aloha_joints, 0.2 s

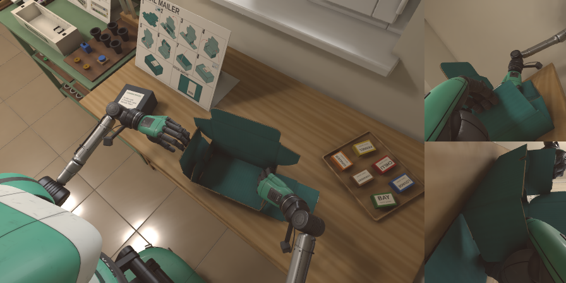R joints 34 30 -22 91 82 -62 -107, 585 -113 22, 64 27 -71, -29 95 11, 0, tips 15 41 124, 20 54 125, 5 55 125, -13 57 122, -27 60 109. L joints 13 30 6 104 107 -76 -70, 465 165 103, 19 -68 -71, -18 69 -70, 63, tips 15 -8 124, 21 -85 125, 4 -86 125, -13 -86 122, -27 -86 110. Torso joints 204. Base. Camera 257 -258 870, 33 39 -86, 66 -75 -9
[0.233, 0.517, 0.102, 1.813, 1.870, -1.335, -1.214, 0.65, 0.015, -0.008, 0.124, 0.021, -0.085, 0.125, 0.004, -0.086, 0.125, -0.013, -0.086, 0.122, -0.027, -0.086, 0.110, 0.588, 0.530, -0.388, 1.589, 1.425, -1.078, -1.864, 0.00, 0.015, 0.041, 0.124, 0.020, 0.054, 0.125, 0.005, 0.055, 0.125, -0.013, 0.057, 0.122, -0.027, 0.060, 0.109, 0.204, 0.000, 0.000, 0.000]

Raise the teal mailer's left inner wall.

[0.244, 0.506, 0.085, 1.812, 1.860, -1.322, -1.208, 0.66, 0.015, -0.007, 0.125, 0.021, -0.086, 0.126, 0.004, -0.086, 0.125, -0.013, -0.086, 0.122, -0.028, -0.090, 0.109, 0.590, 0.527, -0.390, 1.578, 1.424, -1.078, -1.866, 0.00, 0.022, 0.060, 0.116, 0.020, 0.043, 0.121, 0.005, 0.046, 0.121, -0.012, 0.055, 0.121, -0.027, 0.060, 0.109, 0.204, 0.000, 0.000, 0.000]
